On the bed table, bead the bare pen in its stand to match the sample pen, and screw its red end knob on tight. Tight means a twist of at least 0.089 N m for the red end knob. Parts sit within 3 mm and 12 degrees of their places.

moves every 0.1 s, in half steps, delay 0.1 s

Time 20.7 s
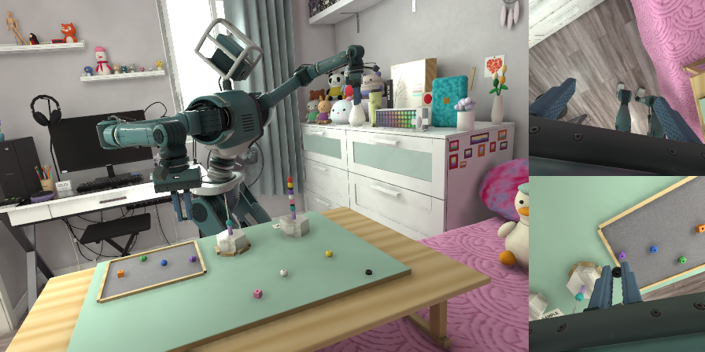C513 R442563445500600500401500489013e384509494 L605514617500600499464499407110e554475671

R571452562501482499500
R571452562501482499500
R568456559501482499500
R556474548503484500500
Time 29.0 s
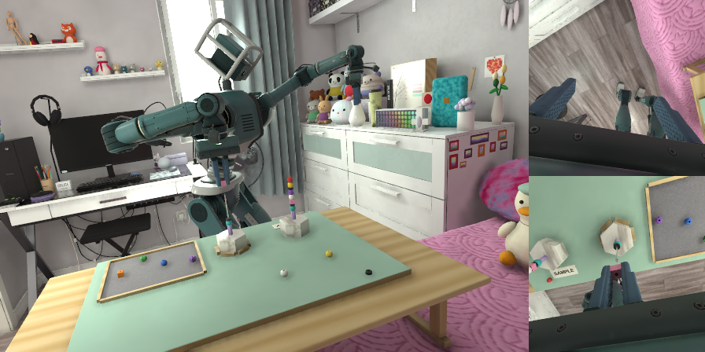C513 R464550466500600500405500468013e392511484 L605514617500600499464499407110e554475671

hold
R500516500
R500530500
R497532500
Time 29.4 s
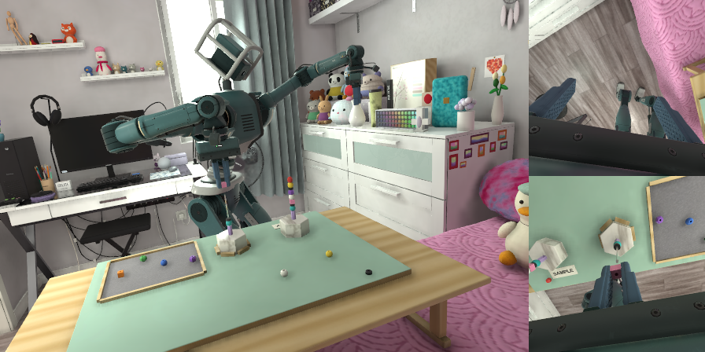C513 R464553466500600500405500468013e392511484 L605514617500600499464499407110e554475671

R499528501e495504506
R500528500e497506503
R501536499e499500501
R500554500e497498503
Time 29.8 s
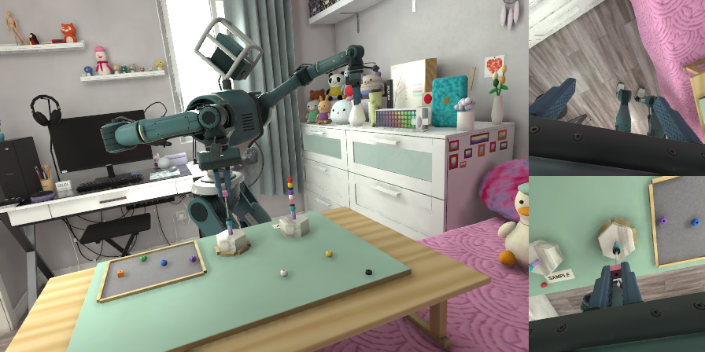C513 R464559466500600500405500468013e391511485 L605514617500600499464499407110e554474671

R500566500e499498501 Le500502500
R500562500e500498500
R500548500e501496499
R500526500e501498499
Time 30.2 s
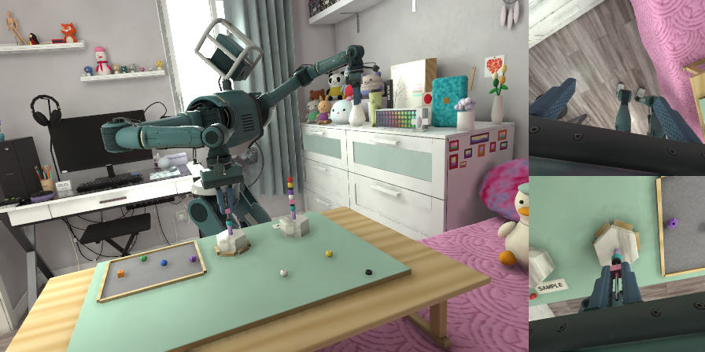C513 R464572466500600501405500468013e391510485 L605514617500600499464499407110e554475671

Re500502500
hold
hold
R500500500500500500515
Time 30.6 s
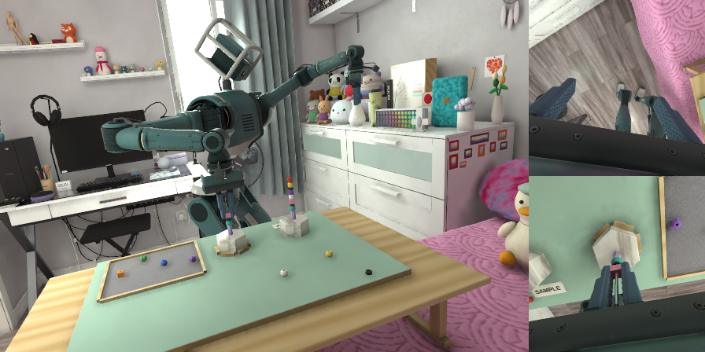C513 R464574466500600500405500468013e391510485 L605514617500600499464499407110e554475671

hold
hold
hold
R501498496
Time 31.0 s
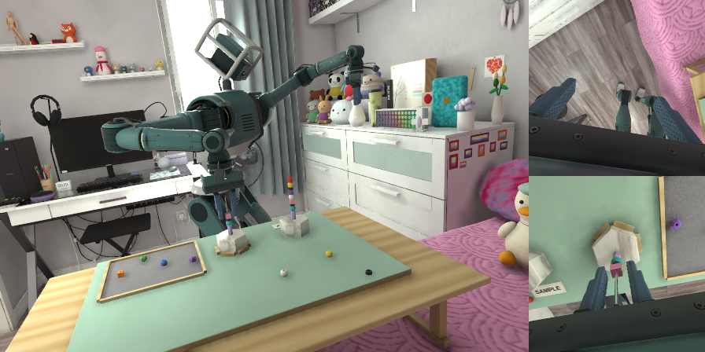C513 R464574466500600500405500468028e391510485 L605514617500600499464499407110e554475671

R509488476
R518480451
R534488431
R549502420
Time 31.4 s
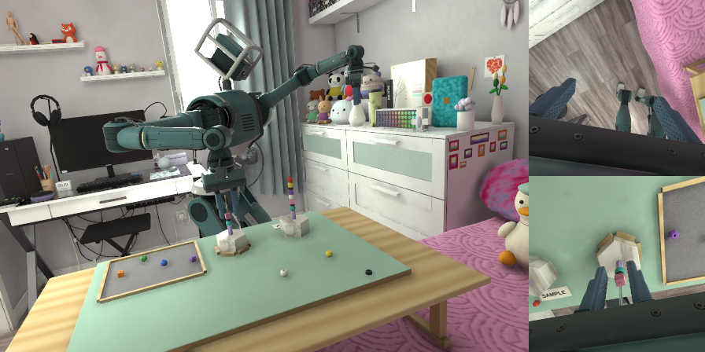C513 R466572458500600501405500468028e394510482 L605514617500600499464499407110e554475671

R560522419
R564538423497500500503
R567544426
R570544423
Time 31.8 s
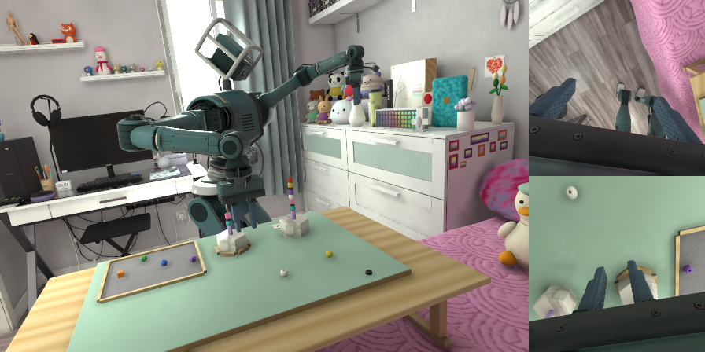C513 R479577442500600500405500468031e408509471 L605514617500600499464499407110e554475671

R569546425
R566544428
R558538436
R544528451
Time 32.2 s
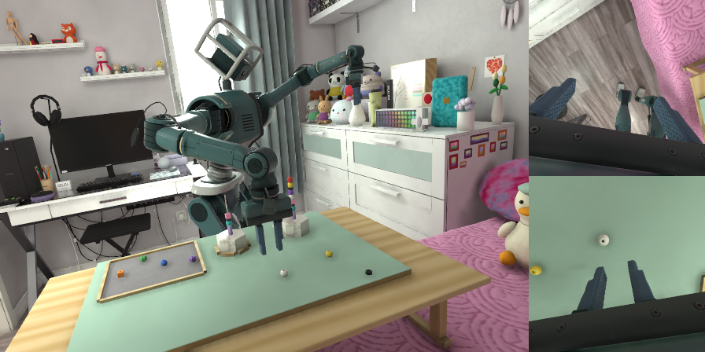C513 R494586426500600501405500468031e429511463 L605514617500600499464499407110e554475671

R523516472
hold
hold
hold
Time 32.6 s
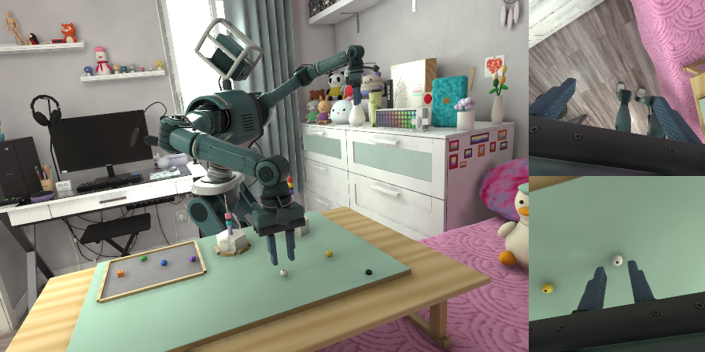C513 R498589421500600500405500468031e438512461 L605514617500600499464499407110e554475671

hold
R500518500e508496497
R500534500
R501536501
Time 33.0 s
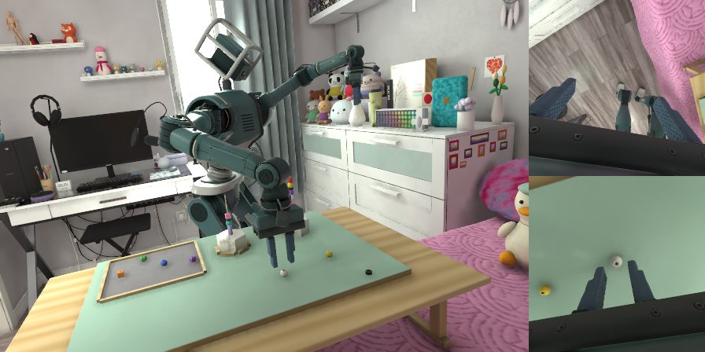C513 R498592421500600500405500468031e439512461 L605514617500600499464499407110e554475671

R499532501
R500526500
R500522500
R500514500
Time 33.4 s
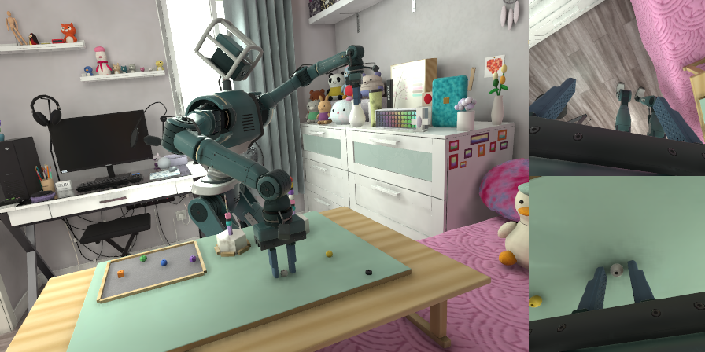C513 R499598421500600500405500468031e441513461 L605514617500600499464499407110e554475671

hold
R500504500500500500469
hold
hold
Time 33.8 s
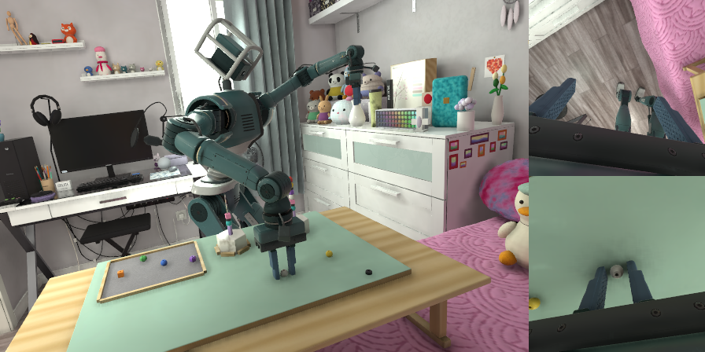C513 R498599421500600500405500468020e442514461 L605514617500600499464499407110e554475671

hold
hold
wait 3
R497480503
R491456510
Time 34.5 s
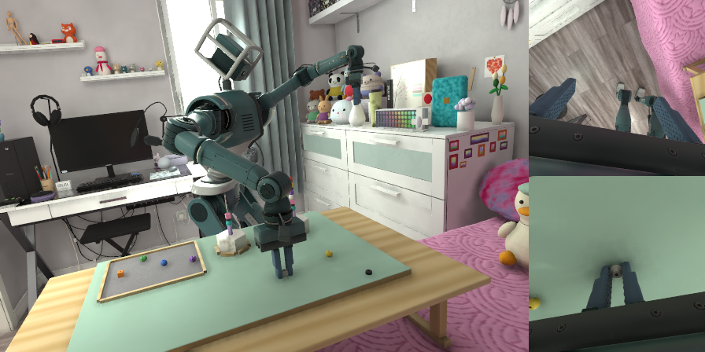C513 R498599421500600500405500468016e442514461 L605514617500600499464499407110e554475671

R476438529
R463436550
R455436559
R452436562
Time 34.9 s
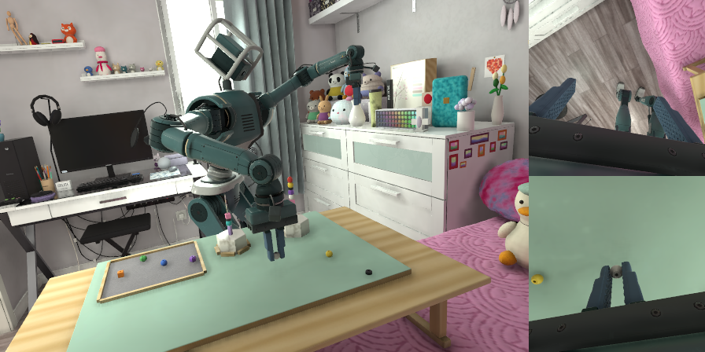C513 R494587427500600499405500468016e430511462 L605514617500600499464499407110e554475671

R450436563
R452436564
R453438563
R450438563
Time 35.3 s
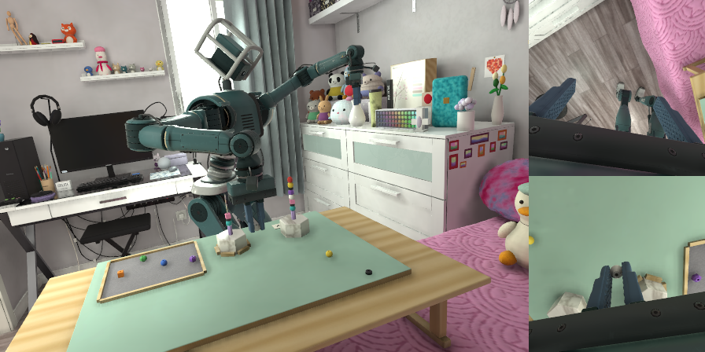C513 R483573440501600499405500468016e413510468 L605514617500600499464499407110e554475671

R450438563e445514536
R452436564
R453438563
R452442562
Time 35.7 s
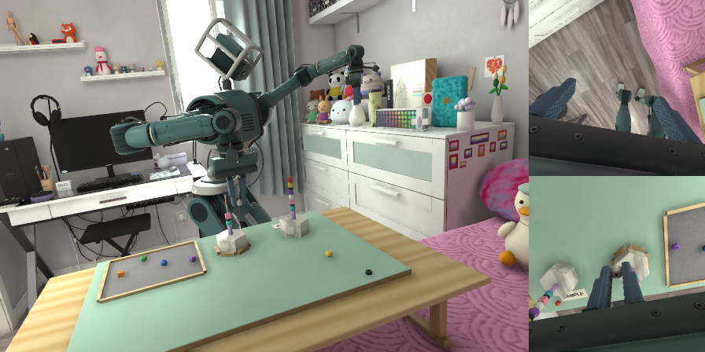C513 R473560454501600499405500468016e401512476 L605514617500600499464499407110e554475671

R460460553
R469480540e470492527
R484494521e484488515
Re496492504
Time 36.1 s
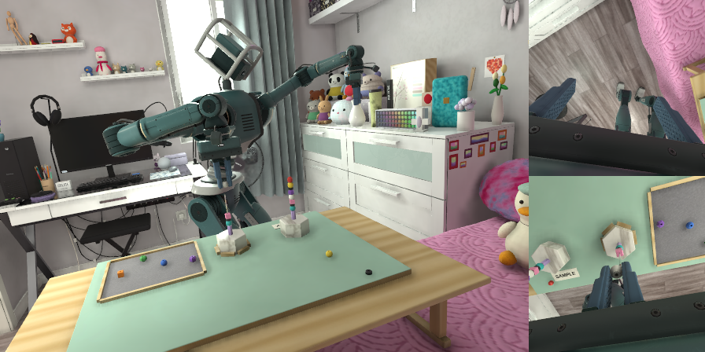C513 R464551465500600499405500468016e392512484 L605514617500600499464499407110e554475671

hold
hold
R499518501
R500532503
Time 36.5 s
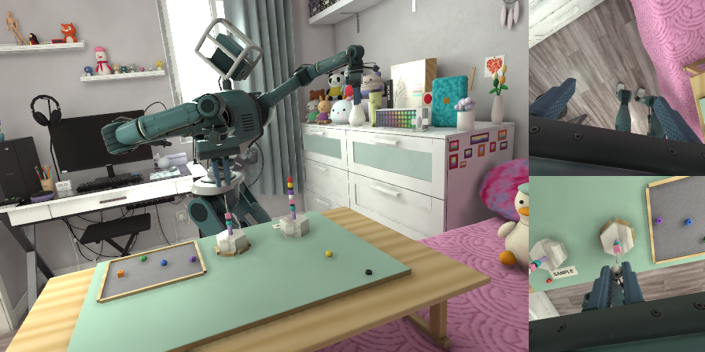C513 R464551465500600500405500468016e392511484 L605514617500600499464499407110e554475671

R499532501
R500530500
R500542500
R500556500
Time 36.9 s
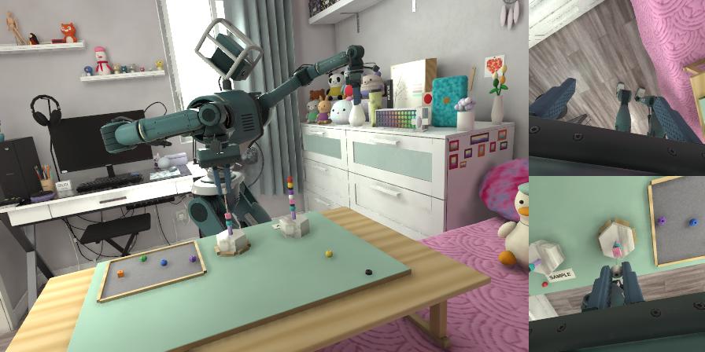C513 R464558466500600500405500468016e391511485 L605514617500600499464499407110e554475671

R500558500e501502501
R500552500
R500532500
hold
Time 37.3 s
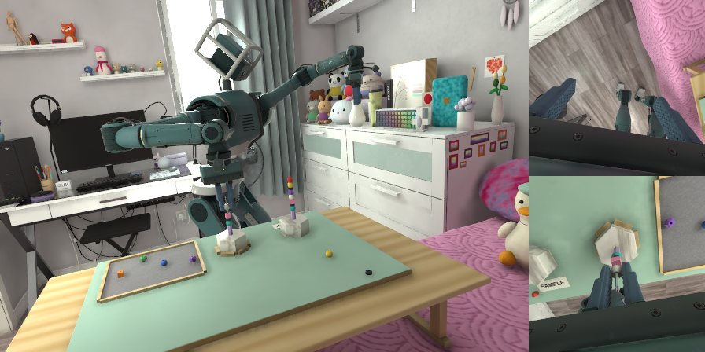C513 R464569466500600500405500468016e391511485 L605514617500600499464499407110e554475671

hold
hold
R500500500500500500513
hold
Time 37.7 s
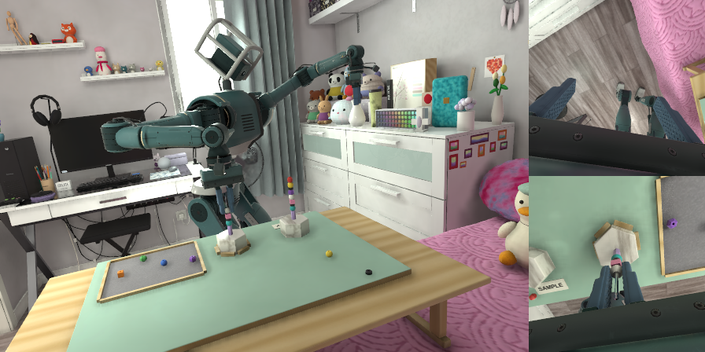C513 R464571466500600500405500468018e391510485 L605514617500600499464499407110e554475671

hold
hold
R504494487
R510484468
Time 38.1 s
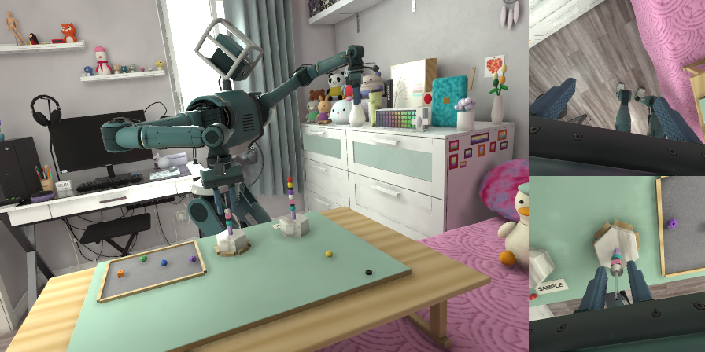C513 R464571466500600500405500468029e391510485 L605514617500600499464499407110e554475671

R513478447500506500500
R510478430500518500500
R494486421500536500500e522504482
R476498419500558500500e511506491
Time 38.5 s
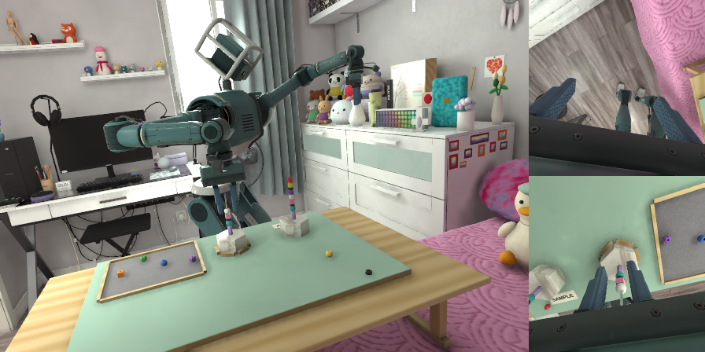C513 R466566453500600500403500477029e395510481 L605514617500600499464499407110e554475671

R459514435500574500503e496504504
R446530464500580500500e480500519
R437544494499580501500e466504534
R431556516499580501500
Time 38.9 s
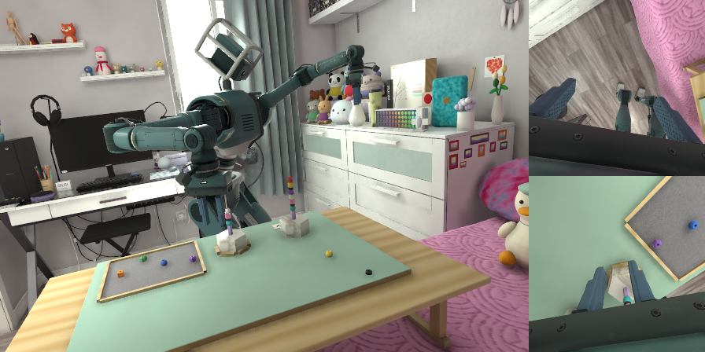C513 R456571442500600501405500531032e394511482 L605514617500600499464499407110e554475671

R433560529499576499500
R432560533500574500500e456504554
R440554530500566500500e465506547
R453544525500554500500e472504539
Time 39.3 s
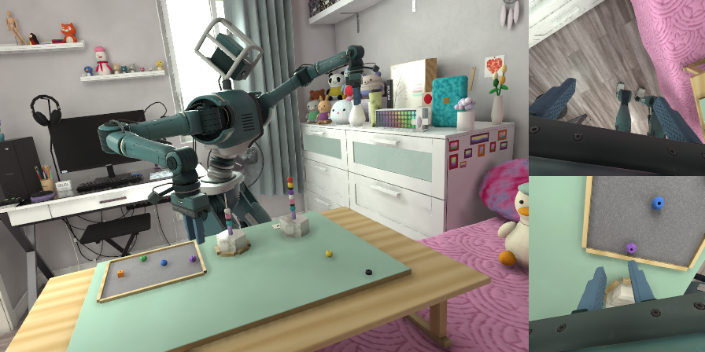C513 R440585448500600500440500580032e383512494 L605514617500600499464499407110e554475671

R468528517500534500500e486506525
R486512506500514500500e492500512
R497502500e499496501
Re501502499
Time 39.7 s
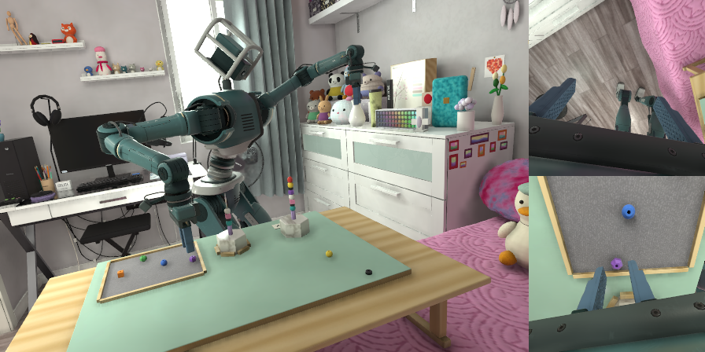C513 R436589450500600500454500589032e381512498 L605514617500600499464499407110e554475671

hold
hold
R501516499
R503532497
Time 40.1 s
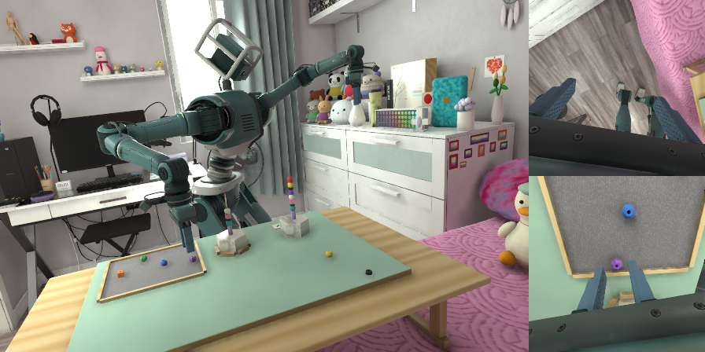C513 R436589450500600500454500589032e381512498 L605514617500600499464499407110e554475671

R503538497
R501534499
R501528501
R500522500e504510496
